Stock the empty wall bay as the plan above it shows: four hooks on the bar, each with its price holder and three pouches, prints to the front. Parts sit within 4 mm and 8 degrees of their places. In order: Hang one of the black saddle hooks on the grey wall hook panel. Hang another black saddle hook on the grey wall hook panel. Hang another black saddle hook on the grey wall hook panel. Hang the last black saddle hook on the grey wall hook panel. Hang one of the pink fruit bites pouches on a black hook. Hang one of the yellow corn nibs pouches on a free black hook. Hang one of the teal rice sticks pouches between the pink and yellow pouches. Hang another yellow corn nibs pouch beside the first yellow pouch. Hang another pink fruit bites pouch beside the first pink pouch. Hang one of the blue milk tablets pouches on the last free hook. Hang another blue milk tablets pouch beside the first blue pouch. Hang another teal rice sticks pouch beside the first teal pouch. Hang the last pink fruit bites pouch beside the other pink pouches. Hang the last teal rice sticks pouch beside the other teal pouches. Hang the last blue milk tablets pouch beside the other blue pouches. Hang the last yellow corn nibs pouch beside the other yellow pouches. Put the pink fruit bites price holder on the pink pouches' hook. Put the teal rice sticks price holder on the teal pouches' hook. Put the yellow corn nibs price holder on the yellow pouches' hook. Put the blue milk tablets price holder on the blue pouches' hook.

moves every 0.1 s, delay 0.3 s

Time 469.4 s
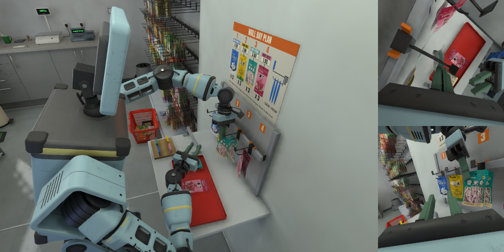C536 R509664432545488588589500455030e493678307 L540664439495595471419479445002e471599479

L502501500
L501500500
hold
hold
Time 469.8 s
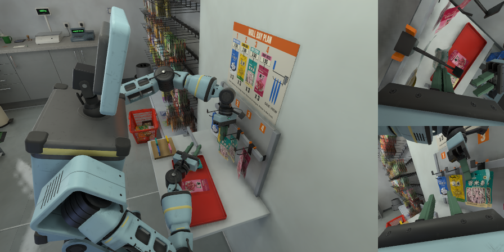C536 R509664432545488588589500455030e493678307 L542665440495595471420478445002e471601478

hold
hold
hold
hold
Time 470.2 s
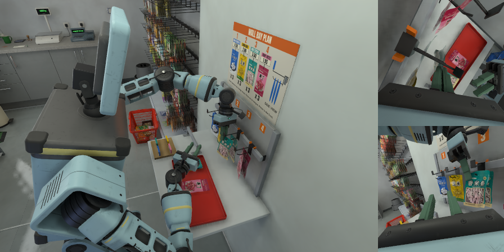C536 R509664432545488588589500455030e493678307 L542665440495595471420479445002e472601478

hold
hold
L502501500501500497500
L505503500502499493500
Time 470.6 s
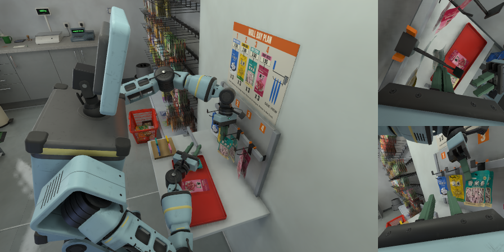C536 R509664432545488588589500455030e493678307 L542665440495595471420479445002e472601478

L508504501503498489500
R501500499500500500484 L510504501504499487500e494490507
R505500497500503500500 L512503502504501488500e496492503
R512499493499507501500 L513501503503503491500e499497500
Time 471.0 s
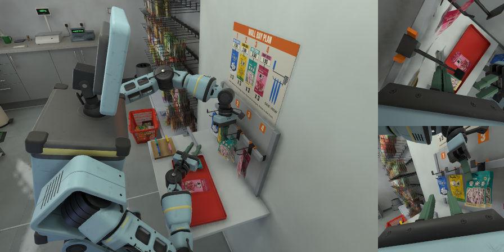C536 R509664432545488588589500455030e493678307 L543666439499596472419483444002e471600479

R520499488499512501500 L512501504502505492500
R527498484499516502500 L512501504502505493500
R530498482498518502500 L510500504502504494500
R531498481498518502500 L507500502501503496510
